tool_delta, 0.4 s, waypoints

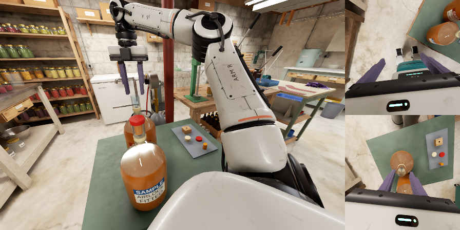R -159 140 479, 0 100 0, 100 0 0, 50. L -225 74 -18, 0 100 0, 51 0 86, 128. Base. Head -59 28. Camera 496, 0 47 88, 100 0 0

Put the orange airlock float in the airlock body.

R504561486500500500488 L500500500 B500500500
